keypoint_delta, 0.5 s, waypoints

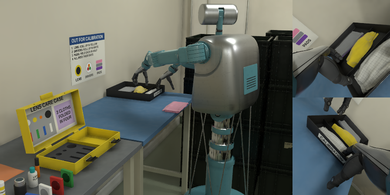R 147 590 2459, 10 99 -6, -96 11 25, 96, tips 16 -12 123, 22 105 125, 4 106 125. L -31 528 2349, 9 100 3, 85 -6 -52, 69, tips 15 -5 125, 21 -89 126, 4 -89 125. Base. Camera 1462, 0 26 97, 100 -1 0

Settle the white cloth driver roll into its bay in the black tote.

R507500508499499499509501499t500500500i500500500m500500500 L500500500504500498496500502t500500500i500500500m500501500 B500500500
